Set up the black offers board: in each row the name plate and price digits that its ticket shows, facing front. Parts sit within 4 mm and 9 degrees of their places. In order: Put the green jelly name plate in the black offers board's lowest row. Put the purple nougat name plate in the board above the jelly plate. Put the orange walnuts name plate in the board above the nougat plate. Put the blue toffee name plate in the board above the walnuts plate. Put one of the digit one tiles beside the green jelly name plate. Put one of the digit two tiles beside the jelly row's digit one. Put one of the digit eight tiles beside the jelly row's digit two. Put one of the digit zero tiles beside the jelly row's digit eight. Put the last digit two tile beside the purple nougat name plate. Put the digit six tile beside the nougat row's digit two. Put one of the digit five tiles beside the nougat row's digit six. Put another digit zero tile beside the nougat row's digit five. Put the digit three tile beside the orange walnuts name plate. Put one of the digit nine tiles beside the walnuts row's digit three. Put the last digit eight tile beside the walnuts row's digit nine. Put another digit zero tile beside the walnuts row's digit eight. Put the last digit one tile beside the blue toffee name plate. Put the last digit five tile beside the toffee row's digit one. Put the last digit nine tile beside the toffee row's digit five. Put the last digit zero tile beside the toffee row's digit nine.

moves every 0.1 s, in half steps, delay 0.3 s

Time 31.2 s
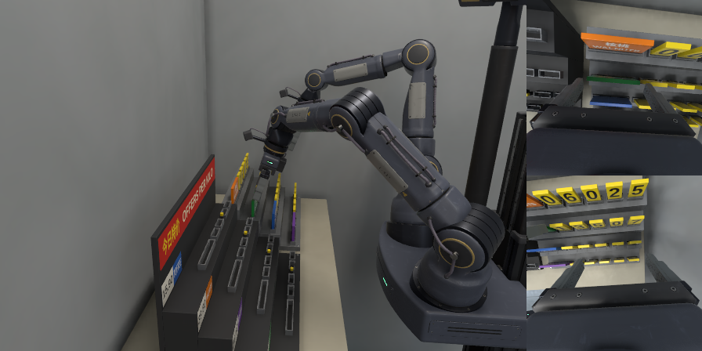C519 R530593604466594503509500600110e621518574 L503614547466594503509500600107e556541476

L498510498
L494520497
L490528497
L490528499
L492522499
L496512498
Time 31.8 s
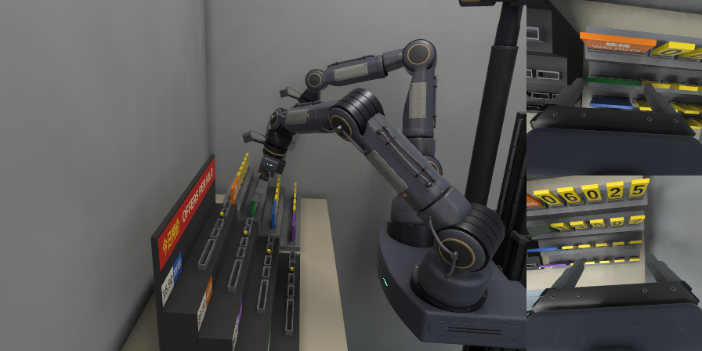C519 R530593603466594503509500600110e621518574 L502617547466594503509500600107e554543477

L498504496
hold
hold
L502498498500500500486
hold
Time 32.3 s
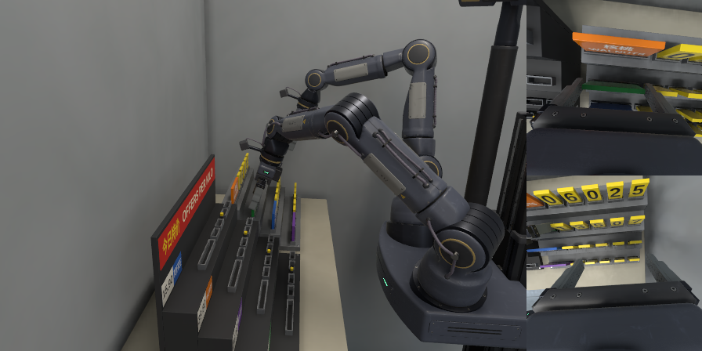C519 R530593603466594503509500600110e621518574 L500621547466594503509500600107e553544478

hold
hold
hold
hold
L502496498500500502492
L502484498
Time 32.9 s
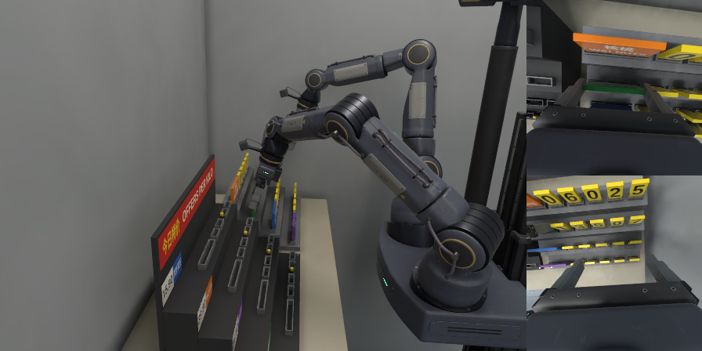C519 R530593603466594503509500600110e621518574 L500621547466594503509500600099e553544478

L504468498
L505446492
L508428481
L513424469
L518434458
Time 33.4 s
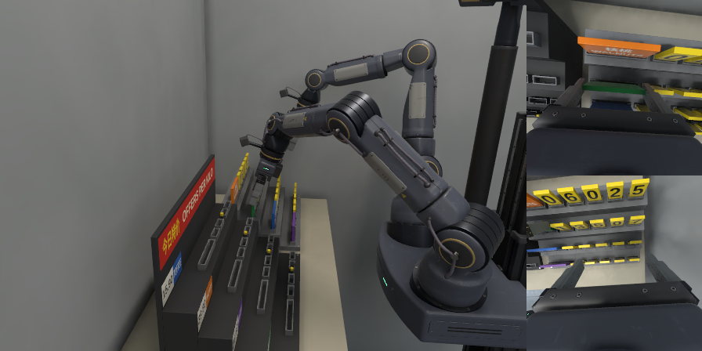C519 R530593603466594503509500600110e621518574 L500617547466594503509500600099e554543477

L524454436
L529476413e521460420
L531494397
L533508395500500498500
L535516393
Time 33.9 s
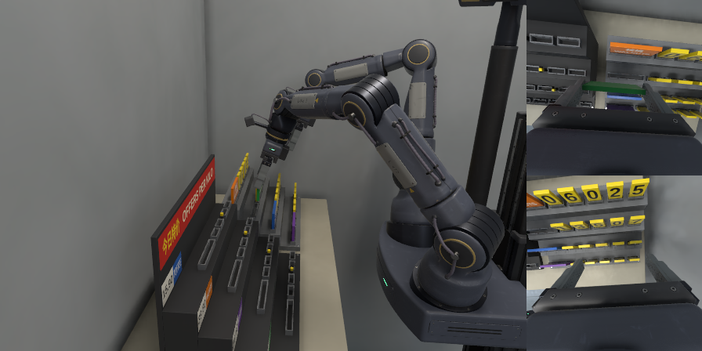C519 R530593603466594503509500600110e621518574 L505601532465594503509500600099e561531462

L535522393
L533522395
L533522393
L533524393
L533524395
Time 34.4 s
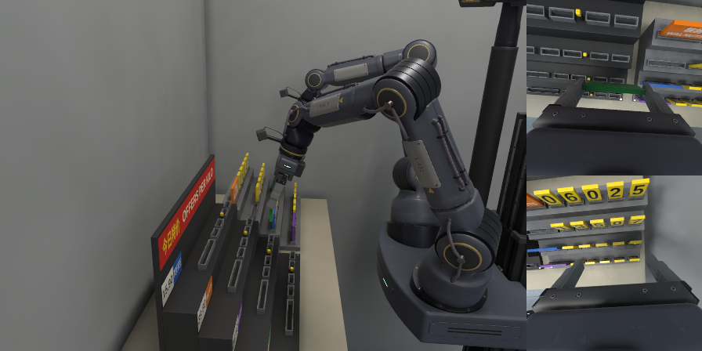C519 R530593603466594503509500600110e621518574 L513605504466594504509500600099e572522440

L535524393
L535524391
L533524393
L529526397
L525532397
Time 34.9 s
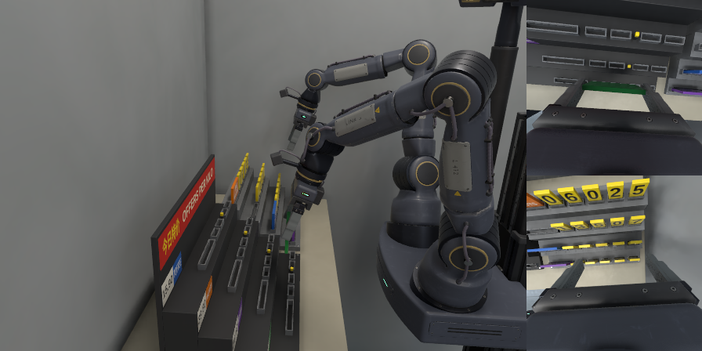C519 R530593603466594503509500600110e621518574 L521612478466594503510500600099e584519426

L520536404
L507540423
L491542449
L478550476
L469552495
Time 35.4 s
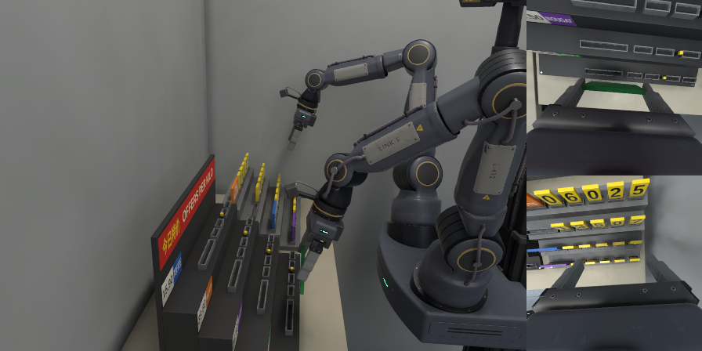C519 R530593603466594503509500600110e621518574 L527621450466594504509500600099e600518417

L476544500
L488532501
L498514500
hold
hold
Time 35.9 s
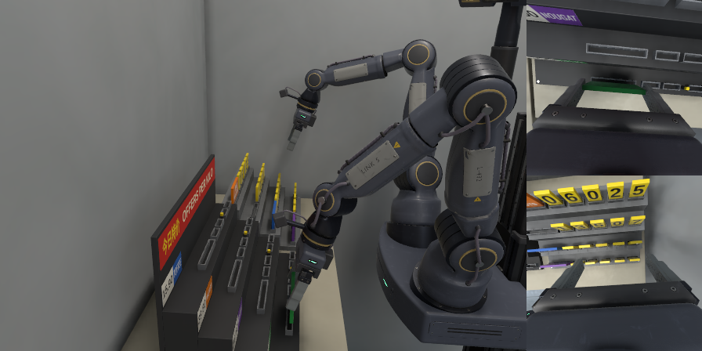C519 R530593603466594503509500600110e621518574 L521634447466594503509500600099e586521418

hold
hold
L500500500
hold
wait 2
L502504500
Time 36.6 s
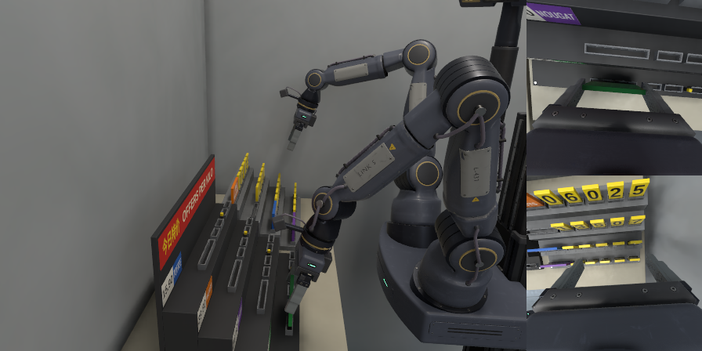C519 R530593603466594503509500600110e621518574 L520634447466594503509500600099e585521419

L500510500
L500514500
L500512500
L502512500
L502510500
L502506500
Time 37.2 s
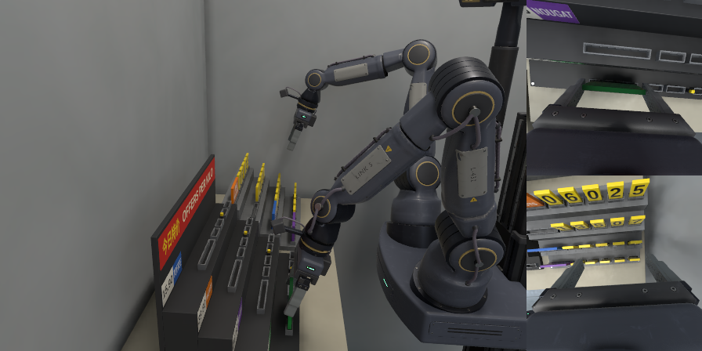C519 R530593603466594503509500600110e621518574 L520637447466594503509500600099e583522419

hold
L502500500
L502500500
hold
hold
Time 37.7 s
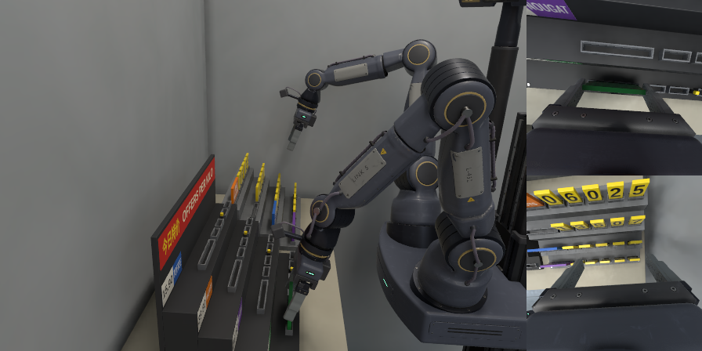C519 R530593603466594503509500600110e621518574 L520639447466594503509500600099e581522420

L502500498500500500510
L502498498500500500508
L502498500
hold
L502498500
L506486499
L512472499
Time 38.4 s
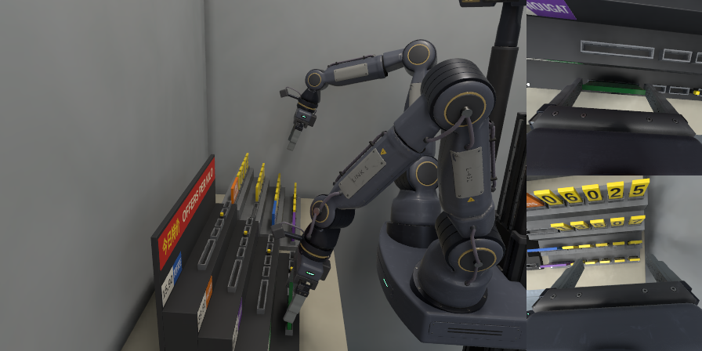C519 R530593603466594503509500600110e621518574 L520639447466594503509500600109e581522420

L522460500
L531456505
L540466519
L543484536
L540494563
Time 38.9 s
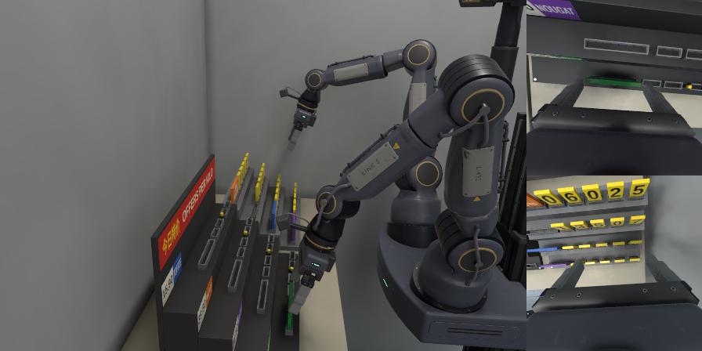C519 R530593603466594503509500600110e621518574 L523633448466594503509500600107e587520419

L532496586
L521496601
L515498605e443504539
L514498613
L512498613
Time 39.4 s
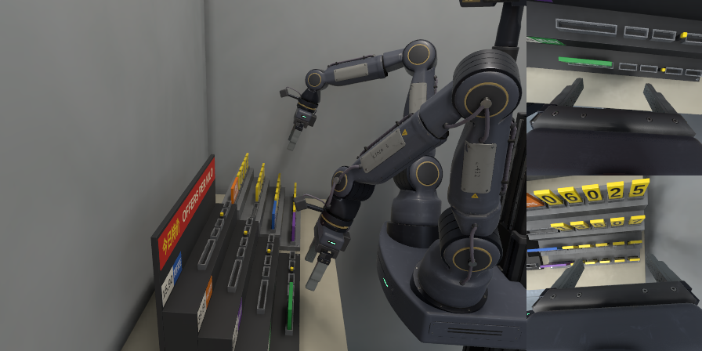C519 R530593603466594503509500600110e621518574 L533629466466594503509500600107e590519423

L512498613
L512498609
L510498610
L508498614
L508498612
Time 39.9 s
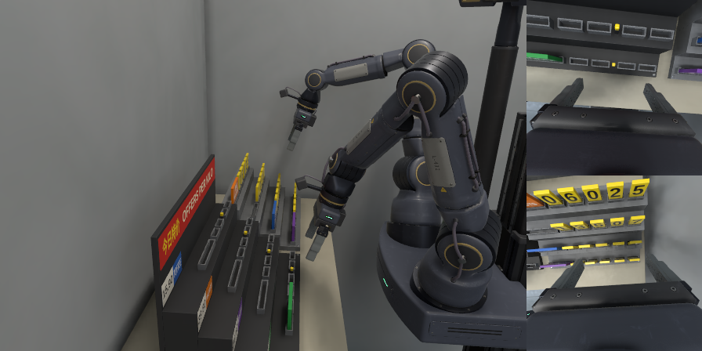C519 R530593603466594503509500600110e621518574 L536629496466594503509501600107e575521440

L505498608
L499498608e473530581
L491498605e475536577
L484502592e478538568
L479506576
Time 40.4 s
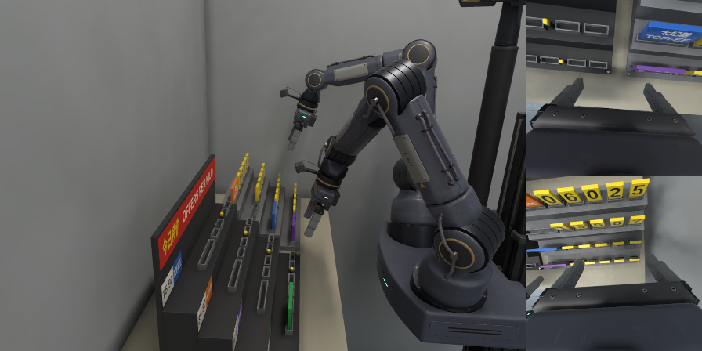C519 R530593603466594503509500600110e621518574 L537628527466594503509501600107e567527463

L478510550
L486514523
L495510506
hold
hold
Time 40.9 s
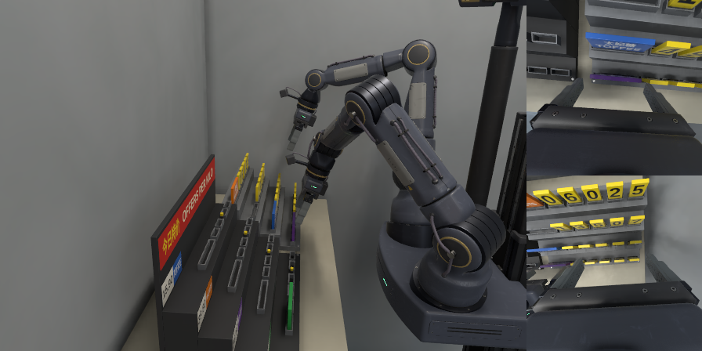C519 R530593603466594503509500600110e621518574 L533631544466594503509500600107e563535476

hold
hold
L496510496
L492522497
L490530499
L490530499
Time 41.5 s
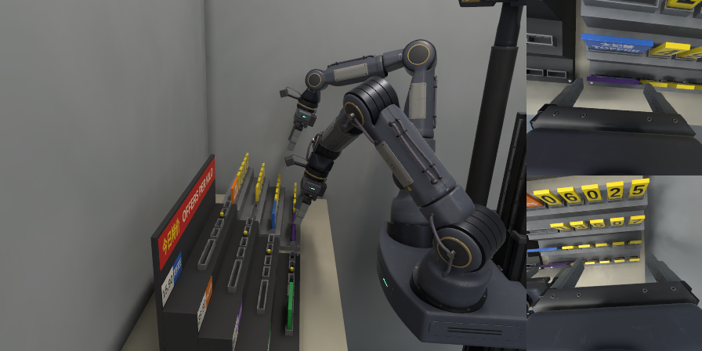C519 R530593603466594503509500600110e621518574 L532632544466594503509500600107e562536477

L494522499
L496512498
L500504498
hold
hold
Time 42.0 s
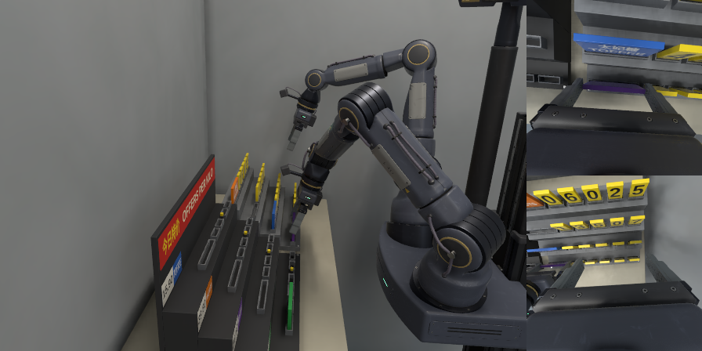C519 R530593603466594503509500600110e621518574 L530639545466594503509500600107e560539479

L502498498500500500486
hold
hold
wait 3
L502496500
L502486500500500502492
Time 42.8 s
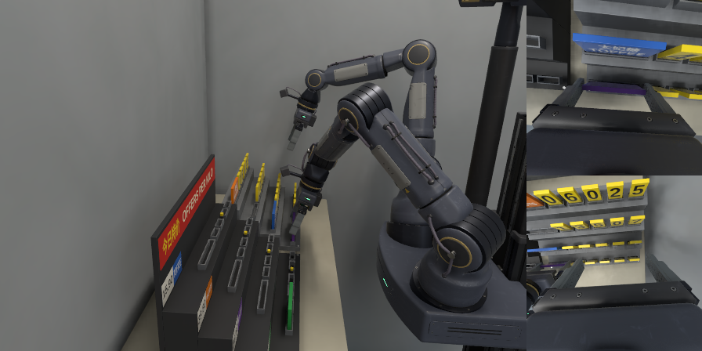C519 R530593603466594503509500600110e621518574 L530639544466594503509500600099e560539479

L502472498
L501452490
L501436484
L502426472
L502428458
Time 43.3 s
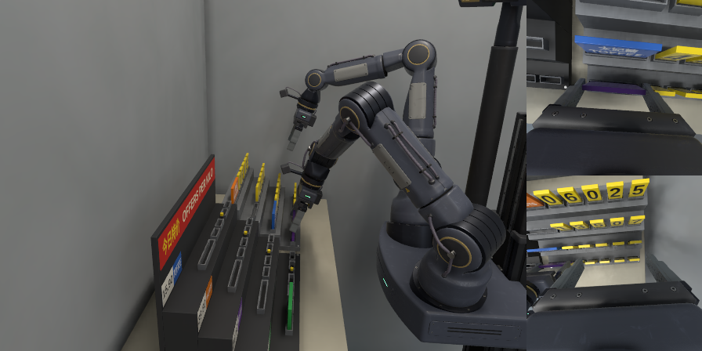C519 R530593603466594503509500600110e621518574 L530635544466594503509500600099e562536477

L497440438e510468429
L493452416
L489466403
L489476399
L487482395
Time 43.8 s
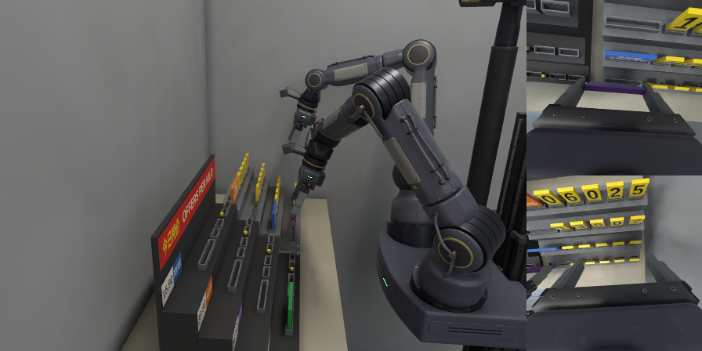C519 R530593603466594503509500600110e621518574 L529618533465594503510500600099e565527460

L487486397
L487488395
L487490395
L487490393
L487490395
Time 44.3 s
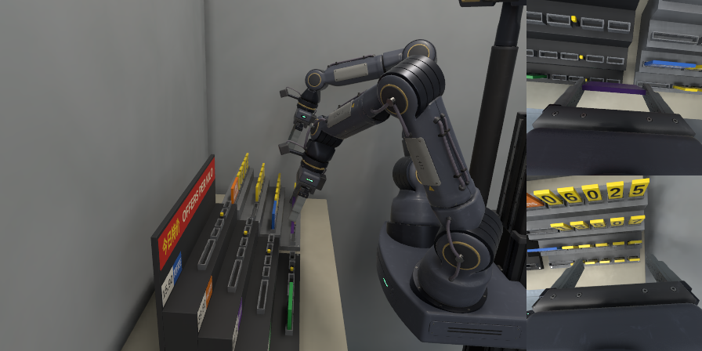C519 R530593603466594503509500600110e621518574 L525613506465594503510500600099e574521438

L487490393
L485490393
L483492395
L483496395
L480500403
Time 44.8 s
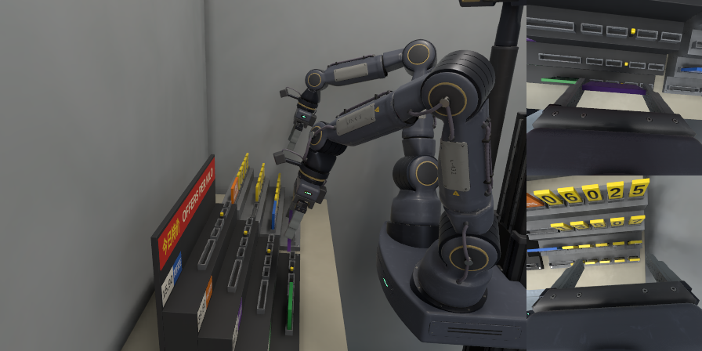C519 R530593603466594503509500600110e621518574 L521610478466594503510500600099e588519422

L474506410
L468516431
L466526457500500500500
L464538483
L466544497
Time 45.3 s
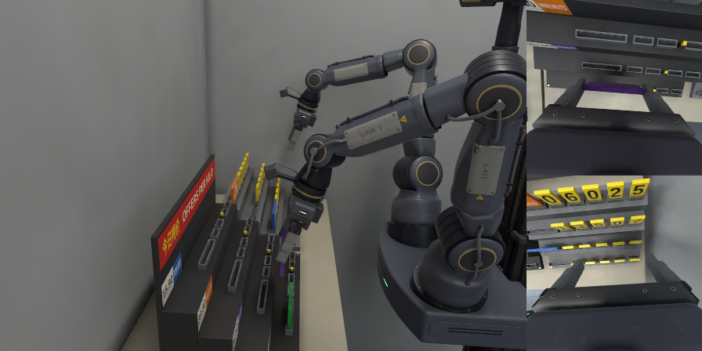C519 R530593603466594503509500600110e621518574 L514611452466594503509500600099e594519417

L476540502
L490526501
L498512500
hold
hold
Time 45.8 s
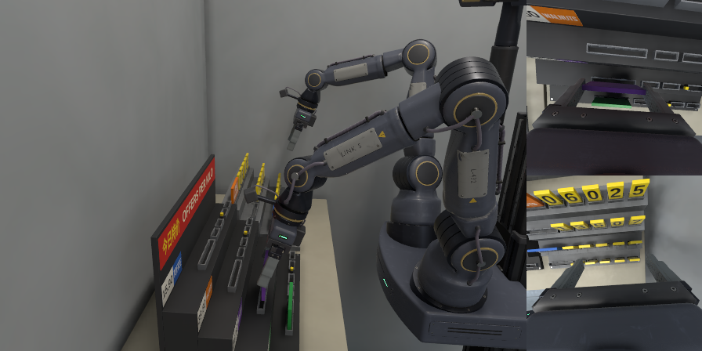C519 R530593603466594503509500600110e621518574 L506621449466594503509500600099e584522418

hold
L502506500
L500512500
L500514500
L502512500
L502512500
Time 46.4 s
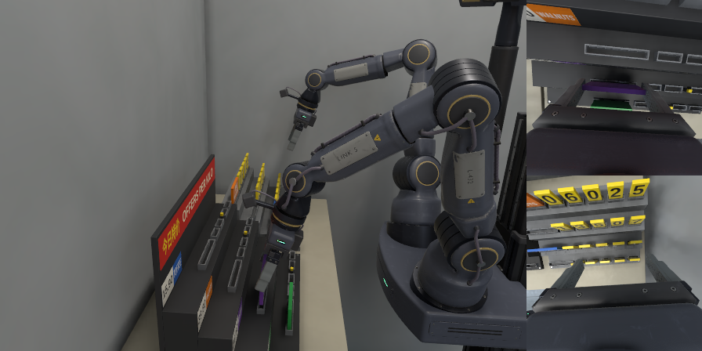C519 R530593603466594503509500600110e621518574 L505623449466594503509500600099e582522418

L502510500
L502506498
L502502498
hold
hold
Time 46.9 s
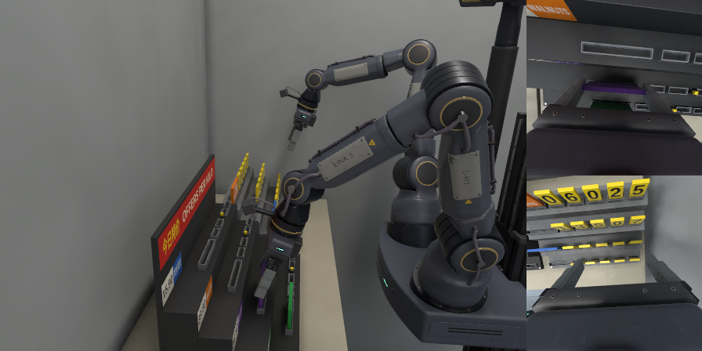C519 R530593603466594503509500600110e621518574 L505627449466594503510500600099e580523419

hold
L502500500500500500510
L502500500500500500508
L502498500
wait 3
L504492500
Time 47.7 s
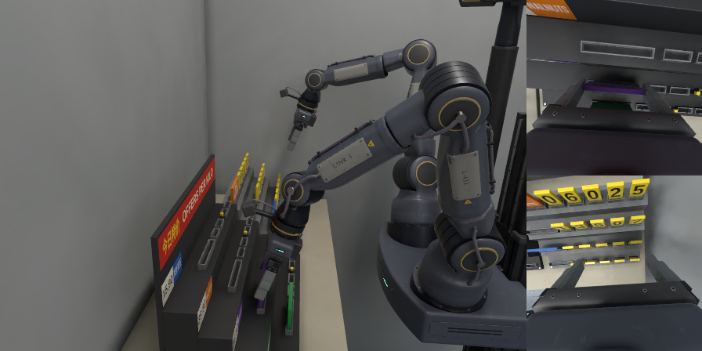C519 R530593603466594503509500600110e621518574 L505627449466594503509500600103e579523419

L508480499
L516462499
L522442502
L523430510
L522426518
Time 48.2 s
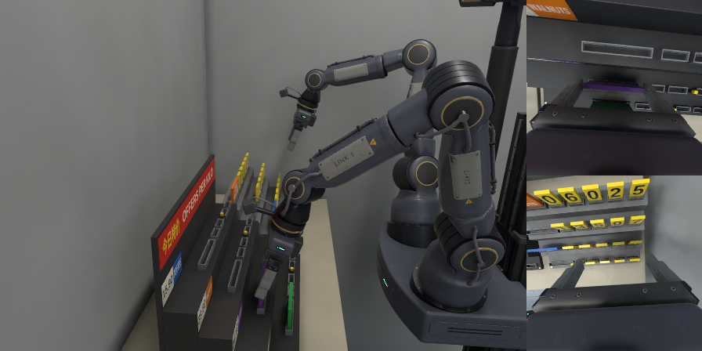C519 R530593603466594503509500600110e621518574 L506624449466594503509500600107e583522418

L513436535
L501448558
L491462581
L484474596e448508521
L483482602
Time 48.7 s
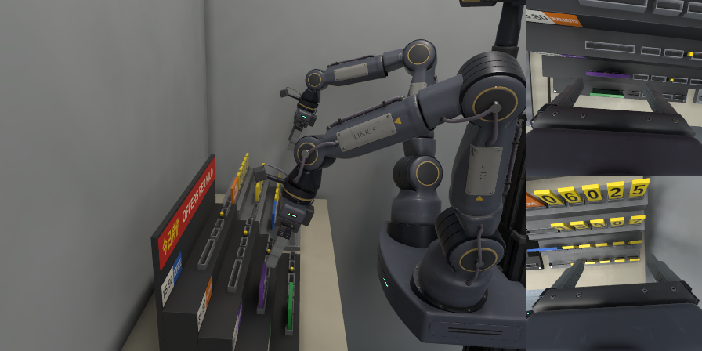C519 R530593603466594503509500600110e621518574 L511607454466594503509500600107e592519418

L479488604
L477490606
L477492604
L477494606
L477494604
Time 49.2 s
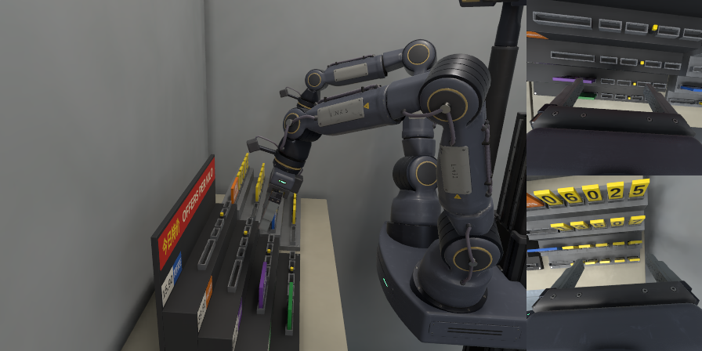C519 R530593603466594503509500600110e621518574 L506601478466594503509500600107e580521425

L475492605
L475492603
L477494602
L477496602
L475496605
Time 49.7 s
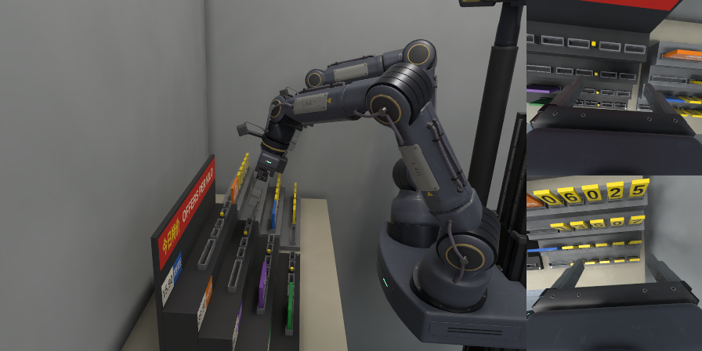C519 R530593603466594503509500600110e621518574 L499600510466594503509500600107e562528448

L473498603
L474504595
L475514578
L479520554
L484522527
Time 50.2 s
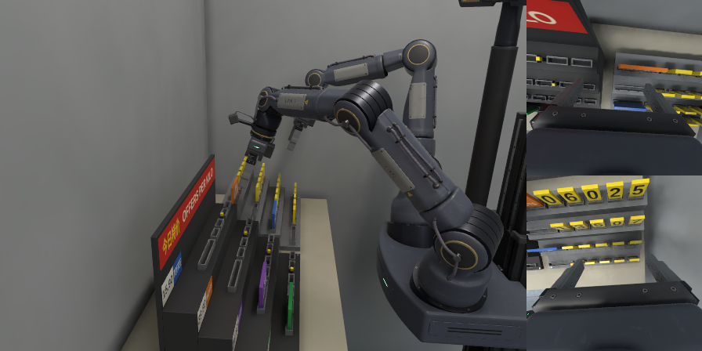C519 R530593603466594503509500600110e621518574 L492599538466594503509500600107e554541473

L491516509
L496506500
hold
hold
hold
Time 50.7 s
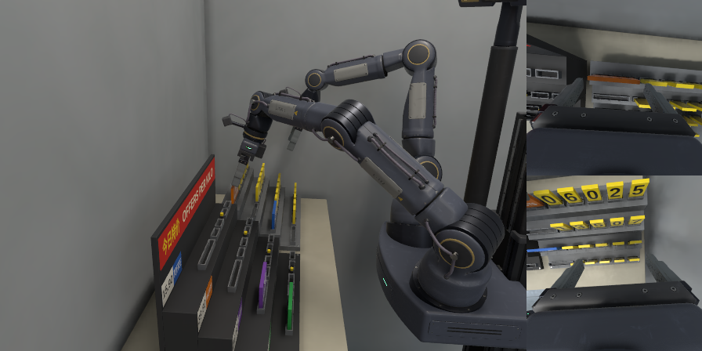C519 R530593603466594503509500600110e621518574 L488604549466594503509500600107e552549482

hold
L502498496
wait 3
L498510498e490510499
L494522499
L492530499
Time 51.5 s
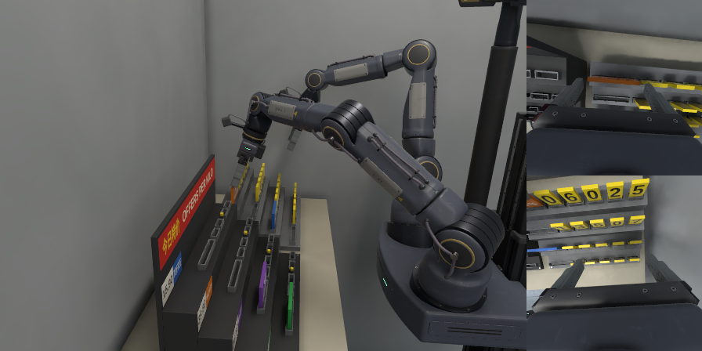C519 R530593603466594503509500600110e621518574 L487604549466594503509500600107e552549482

L492528497
L496522496
L498514498
hold
hold
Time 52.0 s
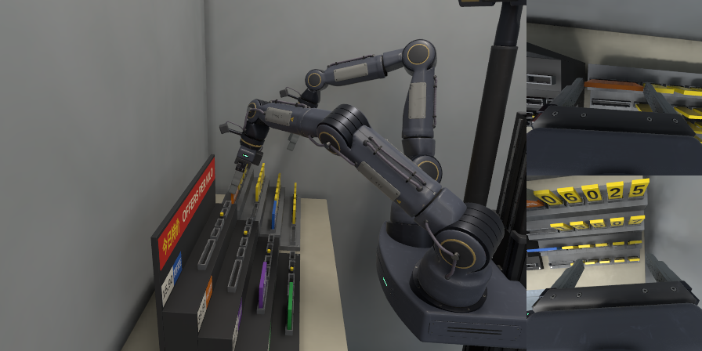C519 R530593603466594503509500600110e621518574 L485611548466594503509500600107e550552482

L502498498500500500486
hold
hold
hold
hold
hold
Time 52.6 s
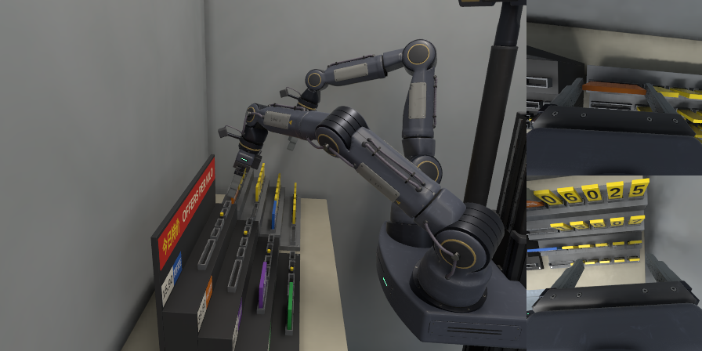C519 R530593603466594503509500600110e621518574 L485612549466594503509500600101e550552482

L502494498
L502484498500500500492
L504470498
L505450492
L509436483
L512436473
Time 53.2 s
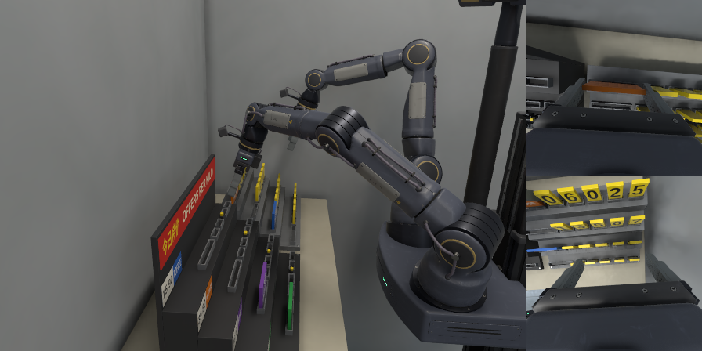C519 R530593603466594503509500600110e621518574 L485610549466594503509500600099e550552483

L512444459
L514458433
L516474412
L517482398
L517488392e518456402
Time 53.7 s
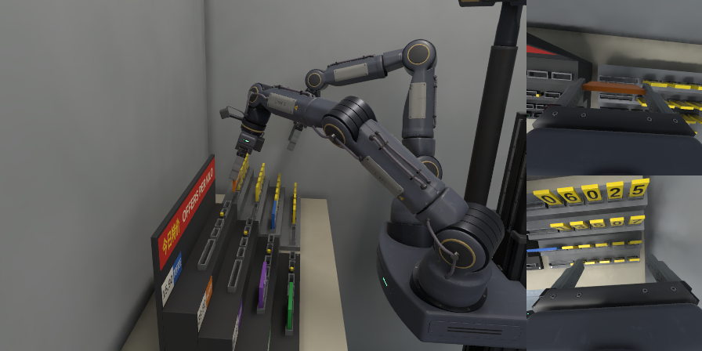C519 R530593603466594503509500600110e621518574 L487596542466594503509500600099e553542474

L515494394
L515498390
L517498390
L517498392
L515498390
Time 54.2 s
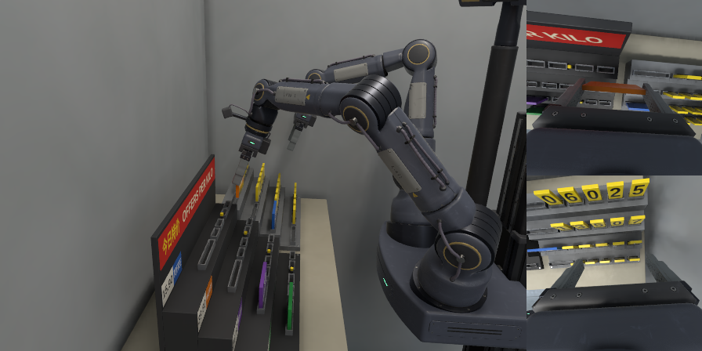C519 R530593603466594503509500600110e621518574 L490592518466594503509500600099e558532453

L515498392
L515498390
L515500392
L513502392
L511504395
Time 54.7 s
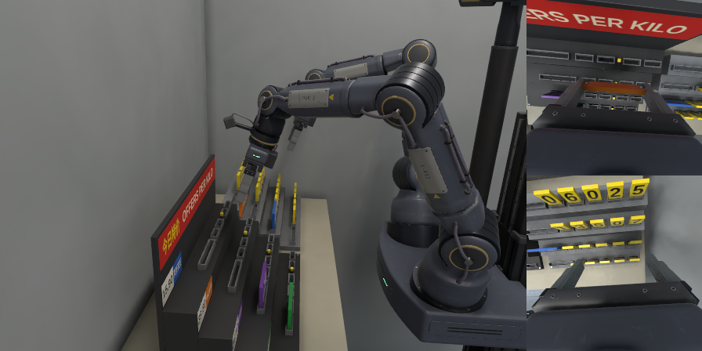C519 R530593603466594503509500600110e621518574 L494592486466594503509500600099e572523429

L507512399
L504520407
L494530432
L486538457
L478548482
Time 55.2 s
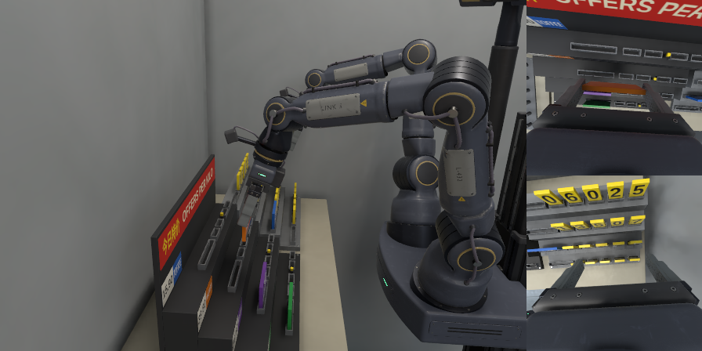C519 R530593603466594503509500600110e621518574 L496595458466594503509500600099e584521419

L478554496
L486546501
L494530501
L500516500
hold
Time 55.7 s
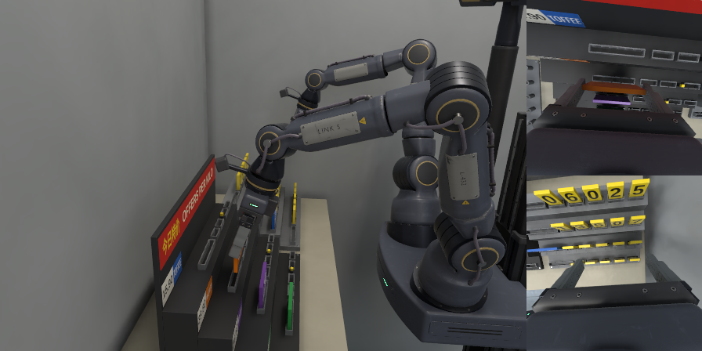C519 R530593603466594503509500600110e621518574 L491607450466594503509500600099e577524418

hold
hold
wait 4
L500504500e494506495
L498512500
L500516500
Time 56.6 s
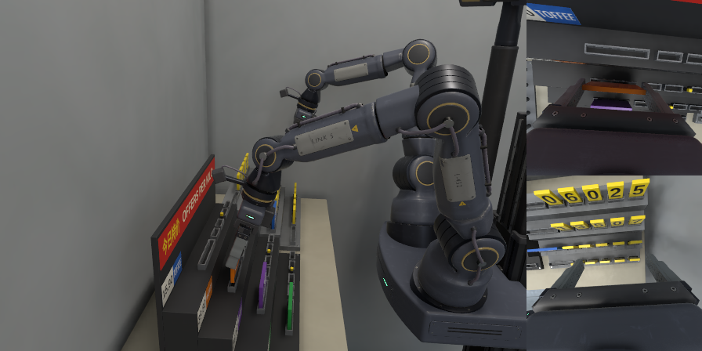C519 R530593603466594503509500600110e621518574 L491610450466594503509500600099e576525418

R502498500 L502514500
L502512500
L502510500
L502506498
L502502498
